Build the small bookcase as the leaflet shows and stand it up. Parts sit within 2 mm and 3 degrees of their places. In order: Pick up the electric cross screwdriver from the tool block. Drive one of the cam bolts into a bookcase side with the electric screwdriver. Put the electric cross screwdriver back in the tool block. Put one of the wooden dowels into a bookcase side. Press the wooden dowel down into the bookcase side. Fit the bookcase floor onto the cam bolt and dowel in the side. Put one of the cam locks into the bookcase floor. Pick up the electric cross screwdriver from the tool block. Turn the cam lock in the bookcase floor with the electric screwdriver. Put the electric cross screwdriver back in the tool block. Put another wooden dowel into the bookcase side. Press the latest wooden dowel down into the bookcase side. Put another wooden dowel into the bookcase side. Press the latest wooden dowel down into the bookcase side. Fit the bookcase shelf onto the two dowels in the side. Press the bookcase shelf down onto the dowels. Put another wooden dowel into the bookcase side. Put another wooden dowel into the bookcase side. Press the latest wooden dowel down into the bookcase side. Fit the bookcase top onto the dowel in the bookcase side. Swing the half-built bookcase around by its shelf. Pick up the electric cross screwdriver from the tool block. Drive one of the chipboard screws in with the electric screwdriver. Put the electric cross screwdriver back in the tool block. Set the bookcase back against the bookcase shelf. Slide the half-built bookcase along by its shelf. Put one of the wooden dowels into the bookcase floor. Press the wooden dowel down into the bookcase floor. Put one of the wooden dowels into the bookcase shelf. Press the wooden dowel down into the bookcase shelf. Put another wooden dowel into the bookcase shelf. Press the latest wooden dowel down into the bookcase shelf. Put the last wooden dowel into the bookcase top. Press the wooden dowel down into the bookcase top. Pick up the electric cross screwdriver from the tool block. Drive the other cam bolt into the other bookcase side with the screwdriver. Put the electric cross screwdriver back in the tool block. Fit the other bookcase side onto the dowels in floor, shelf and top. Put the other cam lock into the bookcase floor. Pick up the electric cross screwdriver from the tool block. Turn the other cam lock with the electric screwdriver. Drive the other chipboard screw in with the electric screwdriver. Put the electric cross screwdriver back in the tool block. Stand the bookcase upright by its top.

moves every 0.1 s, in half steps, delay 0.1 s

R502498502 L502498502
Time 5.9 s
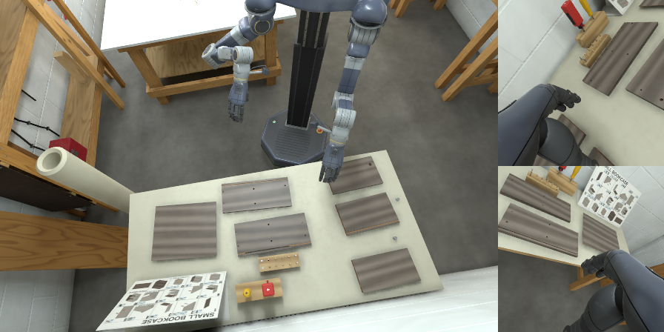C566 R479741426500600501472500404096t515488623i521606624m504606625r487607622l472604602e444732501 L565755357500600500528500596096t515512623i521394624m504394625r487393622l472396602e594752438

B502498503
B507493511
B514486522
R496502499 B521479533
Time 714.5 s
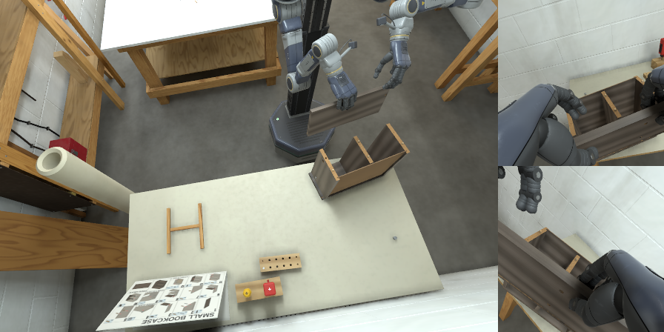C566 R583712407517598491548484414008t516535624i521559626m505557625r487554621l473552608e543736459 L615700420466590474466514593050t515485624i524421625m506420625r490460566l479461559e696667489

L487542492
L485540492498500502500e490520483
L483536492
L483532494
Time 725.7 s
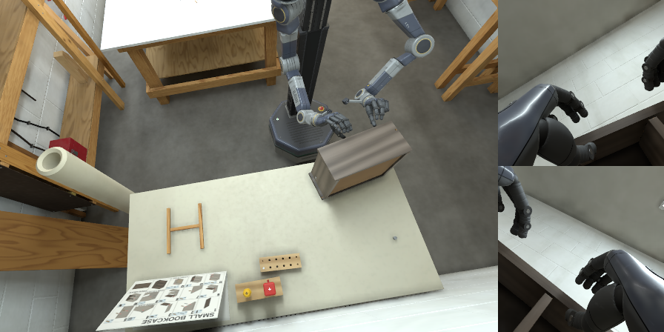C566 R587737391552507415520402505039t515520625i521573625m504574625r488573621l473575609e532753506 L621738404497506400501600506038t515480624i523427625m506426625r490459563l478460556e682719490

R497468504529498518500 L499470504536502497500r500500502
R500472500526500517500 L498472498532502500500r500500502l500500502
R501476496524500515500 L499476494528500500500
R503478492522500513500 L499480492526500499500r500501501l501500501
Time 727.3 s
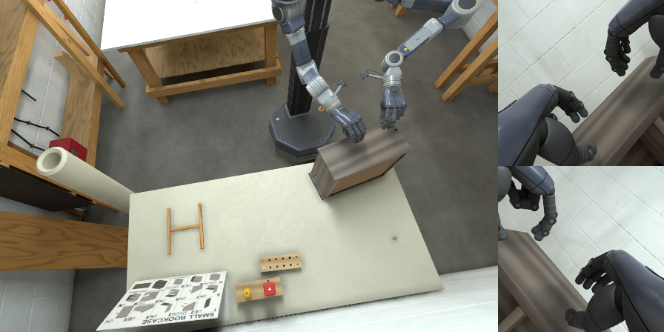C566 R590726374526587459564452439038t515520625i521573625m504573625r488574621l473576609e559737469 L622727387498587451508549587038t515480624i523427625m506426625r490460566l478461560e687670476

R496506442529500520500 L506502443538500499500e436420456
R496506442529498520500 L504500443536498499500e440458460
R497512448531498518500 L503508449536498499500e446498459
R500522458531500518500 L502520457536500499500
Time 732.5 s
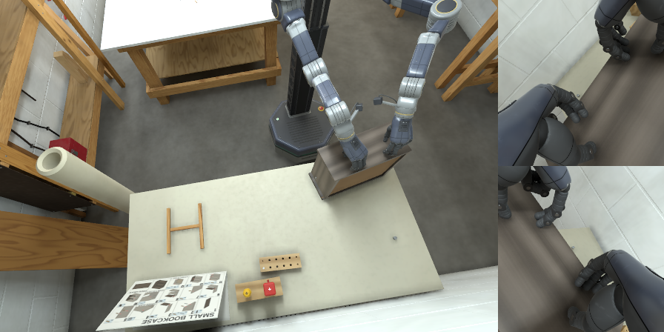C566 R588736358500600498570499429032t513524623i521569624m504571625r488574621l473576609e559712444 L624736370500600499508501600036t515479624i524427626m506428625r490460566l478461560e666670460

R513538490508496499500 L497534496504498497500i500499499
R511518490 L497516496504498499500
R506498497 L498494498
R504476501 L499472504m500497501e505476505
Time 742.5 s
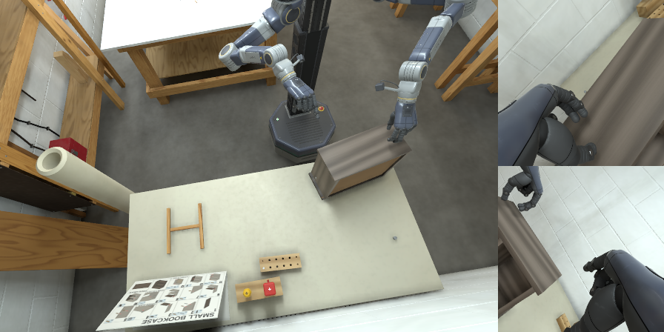C566 R542707394511586450565455439071t515488623i515604624m506543574r490540566l478539560e469714479 L629728385501600492501508600038t515480624i524427625m506426625r490460566l478461560e679655472

L528502603490488499500e565510560
L527502599490486499500e566534560
L529504597488486500500e563550560
L529510597488488500500e555542563
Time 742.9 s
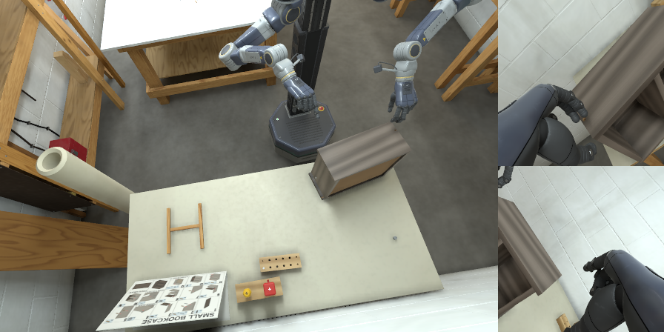C566 R543707394511586450565456439071t515488623i515604624m506543574r490540566l478539560e469714479 L635729406503599483492517598038t515480624i524427625m506426625r490460566l478461560e693659486

L527514599488488500500
L527518597490486499500
L526520591490488499500
L521518578492490499500e522528547
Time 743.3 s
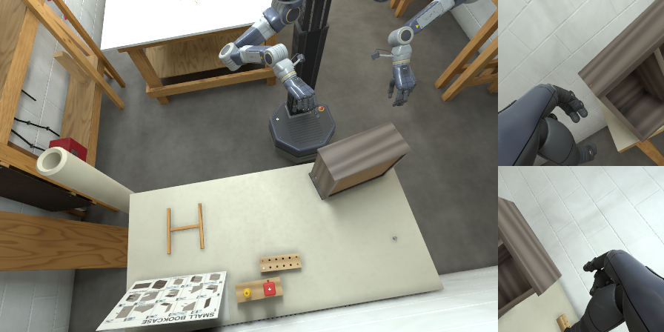C566 R543707394511586450565456439071t515488623i515604624m506543574r490540566l478539560e469714479 L641732427505597475482526595038t515480624i524427625m506426625r490460566l478461560e702667500

L516514558494492499500e515518534
L508508531e506506515
L502502512
hold
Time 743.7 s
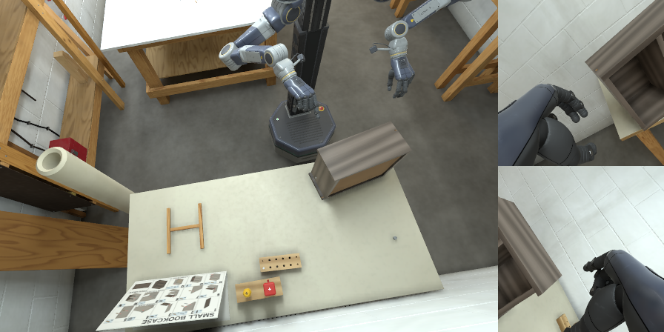C566 R543707394511586450565456439071t515488623i515604624m506543574r490540566l478539560e469714479 L644734434506596472479529593038t515480624i524427625m506426625r490460566l478461560e704669505

hold
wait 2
L500500502
L502500500
hold
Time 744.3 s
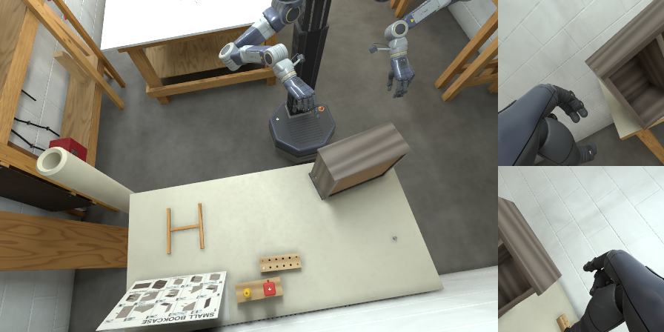C566 R543707394511586450565456439071t515488623i515604624m506543574r490540566l478539560e469714479 L644734434506596472479529594038t515480624i524427625m506426625r490460566l478461560e704669505

hold
hold
hold
B502498503
B507493510
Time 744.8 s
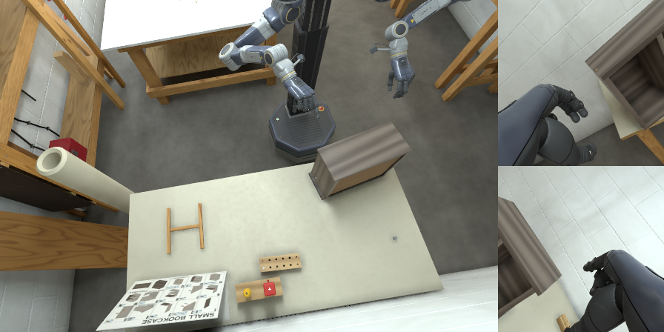C566 R543707394511586450565456439071t515488623i515604624m506543574r490540566l478539560e469714479 L644734434506596472479529594038t515480624i524427625m506426625r490460566l478461560e703669505

B514486520
B521480530
B527474538
B533469545
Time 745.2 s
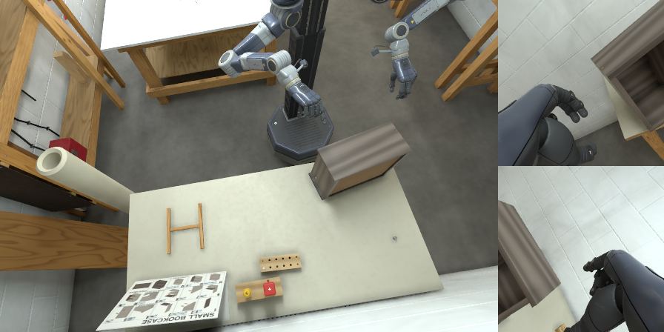C566 R549707382515586451570456445071t515488623i515604624m506543574r490540566l478539560e468714459 L647734430509596473471529591038t515480624i524427625m506426625r490460566l478461560e700669506

B538465552
B542462559
B545459563
B548456567
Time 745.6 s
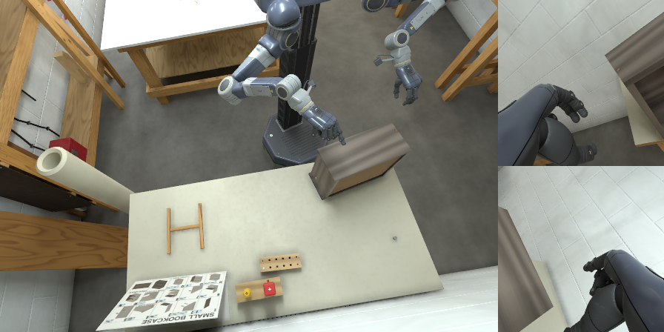C566 R565707357524586454579456458071t515488623i515604624m506543574r490540566l478539560e471714420 L652734422513596475456529585038t515480624i524427625m506426625r490460566l478461560e691669506

B550455569
B551455570
B551455570
L501500504 B550455569
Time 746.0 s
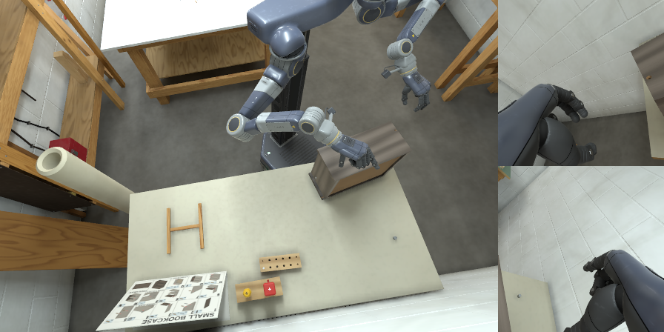C566 R589707331533586461586456475071t515488623i515604624m506543574r490540566l478539560e485714374 L661734414518596478439528574038t515480624i524427625m506426625r490460566l478461560e681669504

B548457566
B544460561
B540464555
B535467549
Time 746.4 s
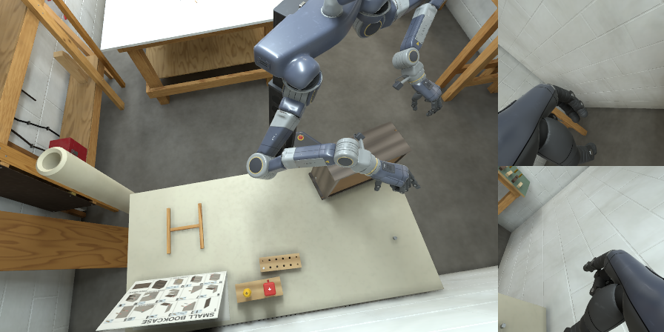C566 R615707314540586468589456492071t515488623i515604624m506543574r490540566l478539560e504714336 L670734408522596482426528561038t515480624i524427625m506426625r490460566l478461560e673669501

B530472543
B524477535
B518483525
B511489516
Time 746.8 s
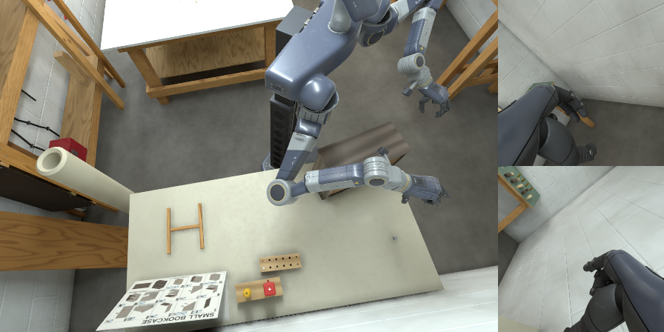C566 R632707306543586472590456502071t515488623i515604624m506543574r490540566l478539560e519714316 L676734406524596485420528552038t515480624i524427625m506426625r490460566l478461560e669669499

B504495507
hold
hold
hold
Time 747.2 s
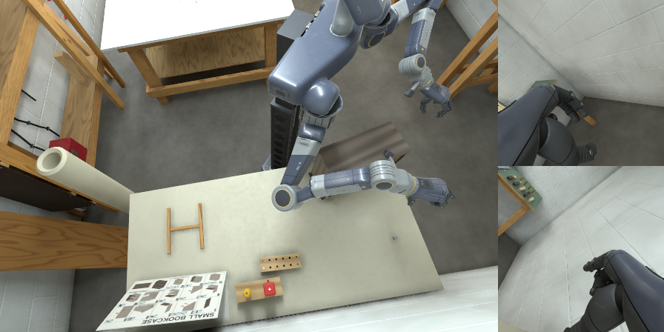C566 R633707306544586472589455503071t515488623i515604624m506543574r490540566l478539560e520714314 L676734406524596485419529551038t515480624i524427625m506426625r490460566l478461560e668669498

hold
hold
hold
hold
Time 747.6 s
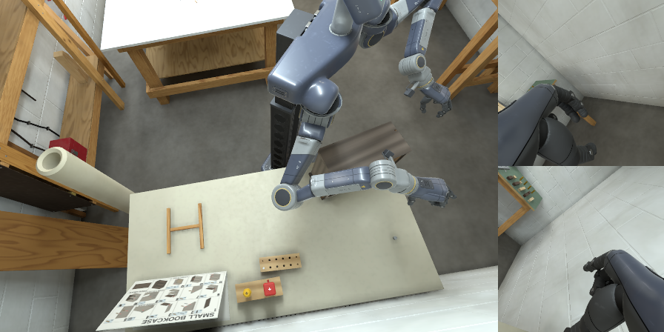C566 R634707306543586473590456503071t515488623i515604624m506543574r490540566l478539560e521714314 L676735406524596485419528551038t515480624i524427625m506426625r490460566l478461560e668669498

hold
hold
hold
hold
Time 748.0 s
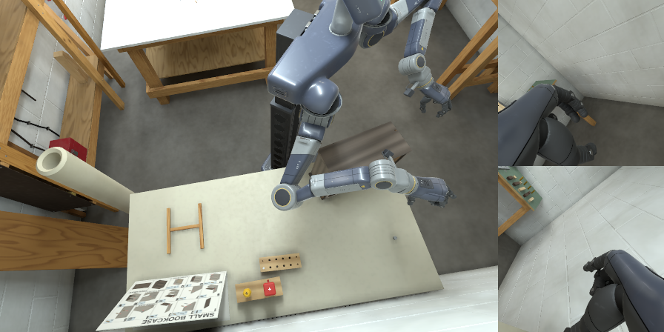C566 R633707306543586472590456503071t515488623i515604624m506543574r490540566l478539560e521714314 L676734406524596485419529551038t515480624i524427625m506426625r490460566l478461560e668669498

hold
hold
hold
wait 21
R515490480503508506500t500513501i499493501
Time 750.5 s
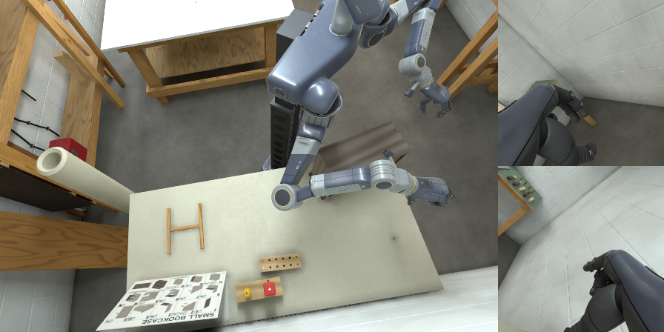C566 R633707306543586472590456503071t515488623i515604624m506543574r490540566l478539560e521714314 L676734406524596485419528551038t515480624i524427625m506426625r490460566l478461560e668669498

R533484461504516512500t501516500i500488501
R541494456506522515500t500515497i500488500
R535512461506526517500t500511492
R519542477507528519500t501513484i500492488
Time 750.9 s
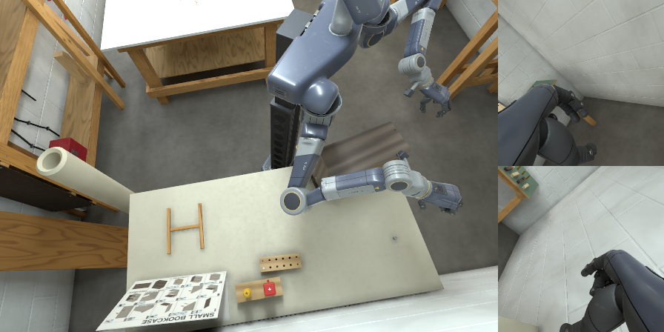C566 R640706298532590471593464489047t515505622i515590626m506543574r490540566l478539560e532705306 L676734406524596485419528551038t515480624i524427625m506426625r490460566l478461560e668669498

R503572494506528517500t501511486i501488482e530504498
R496590499506526515500t501511490i501490484e521522507
R497596496504522514500t500510496i501490492e518532512
R501600494504520514500t500505499i501490498e518538516
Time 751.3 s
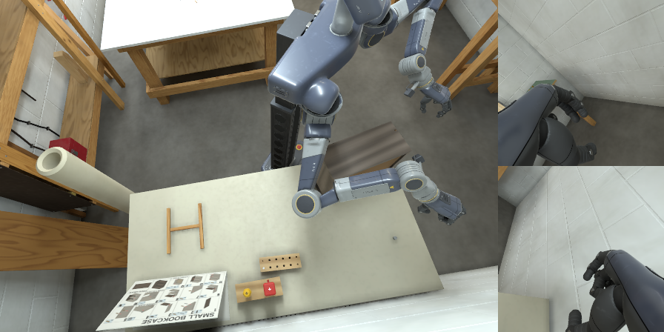C566 R641723295514595471592477469026t516519607i516577608m506543574r490540566l478539560e537709307 L676734406524596485419528551038t515480624i524427625m506426625r490460566l478461560e668669498

R505602493504516512500t500502500i500495500e519538518
R507602491503514510500i500495500e517536518
R509600489503514508500i500497500e519534520
R507598489503512508500t500502500e521532519
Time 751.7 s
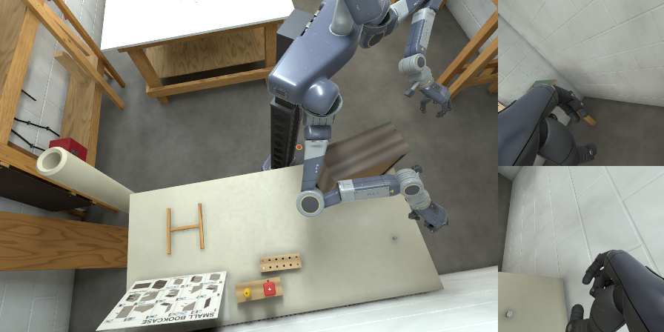C566 R642745293502596473589486457018t516523606i517569608m506543574r490540566l478539560e541717311 L676734406524596485419528551038t515480624i524427625m506426625r490460566l478461560e668669498

R507598489503512508500t501504500e521532519
R507600491503512508500t500501500i500498500r500500499e523532521
R507600491501510508500t501507498i502492497m500500498r500500498l501501498e523530523
R505600491501508506500t500501500i500498500m500501500r501500500l501500500e525528523
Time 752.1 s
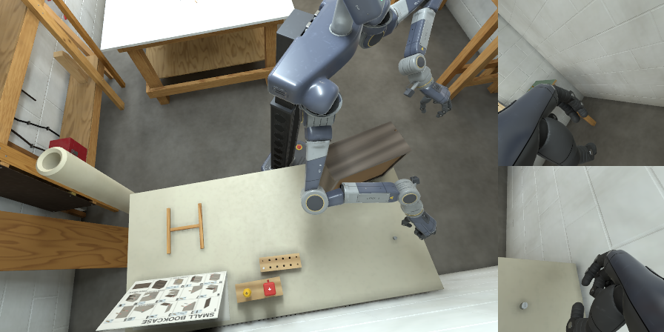C566 R643768290493597476586493449015t517525606i517566608m506543574r490540566l478539559e545724315 L676734406524596485419528551038t515480624i524427625m506426625r490460566l478461560e668669498

R505600493503508506500t501507498i501494498m500500498r500500498l501500499e527524521
R505600491503510506500t500499501i499504502m500500501r500500501l500500501e533522520
R505596491501510504500e535518520
R503580494501508504500l500500501
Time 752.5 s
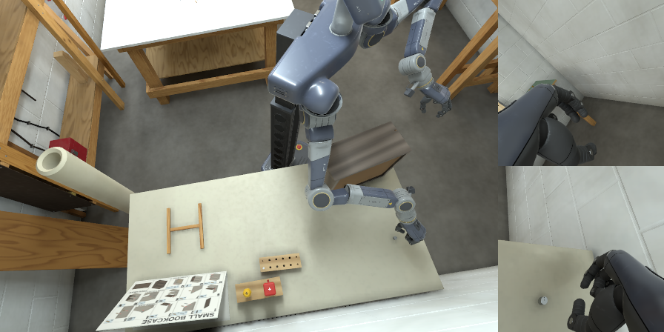C566 R644790288487597478582498443009t517530606i518563607m506543573r490540565l479539559e552729320 L676734406524596485419528551038t515480624i524427625m506426625r490460566l478461560e668669498

R501558496
R500530498500502500500t500499500
R498508500500502500500
hold
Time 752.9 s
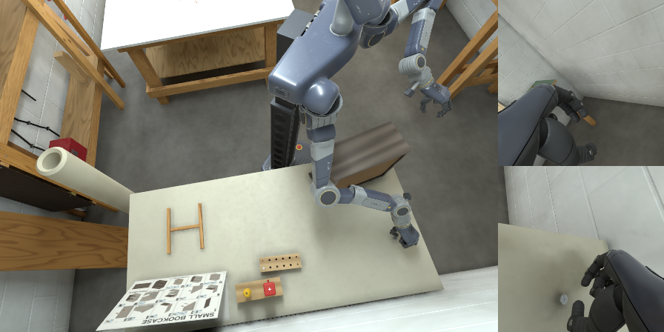C566 R645801287485597479580500441012t517528606i517566608m506543574r490540566l479539560e555730322 L676734406524596485419528551038t515480624i524427625m506426625r490460566l478461560e668669498

hold
hold
hold
R500498500
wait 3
Re505490491
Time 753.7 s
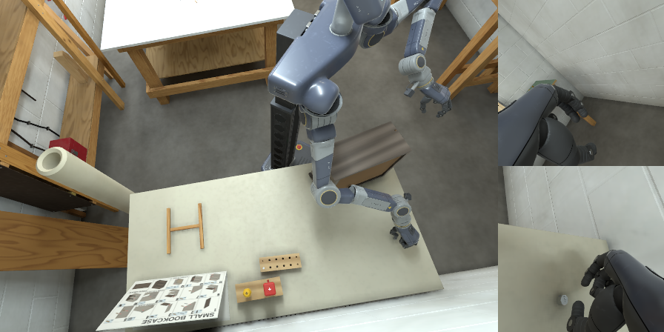C566 R645801287485597479580500440013t517527606i517566608m506543574r490540566l479539560e556730322 L676734406524596485419528551038t515480624i524427625m506426625r490460566l478461560e668669498

Re507476479
Re510468472
Re512464472
Re515464474
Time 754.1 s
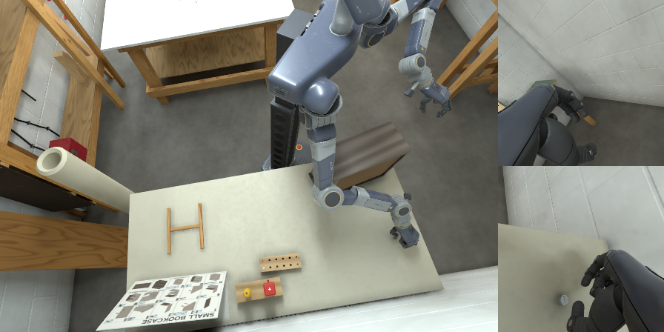C566 R645801287485597479580500440013t517527606i517566608m506543574r490540566l479539560e557724317 L676734406524596485419528551038t515480624i524427625m506426625r490460566l478461560e668669498

hold
hold
R495514507
R491528509
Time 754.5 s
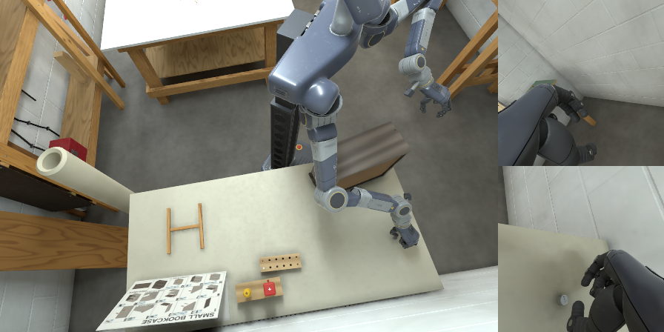C566 R645802288485597479580500440013t517527606i517566608m506543574r490540566l479539560e558722315 L676734406524596485419528551038t515480624i524427625m506426625r490460566l478461560e668669498

R491530509e507508507
R495524507
R498520502
R498518500
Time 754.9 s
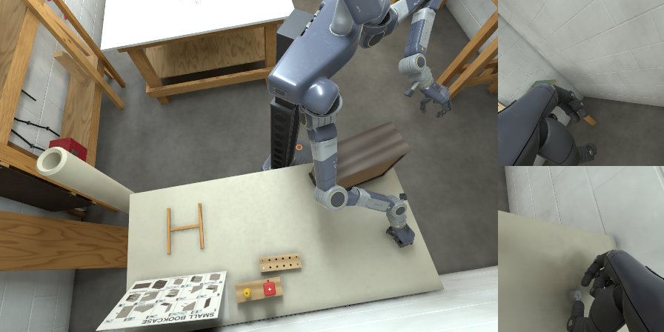C566 R644808289485597479580500440013t517527606i517566608m506543574r490540566l479539560e559724317 L676734406524596485419528551038t515480624i524427625m506426625r490460566l478461560e668669498

R498510500
hold
hold
Rt500504500i500495500
Rt500505500
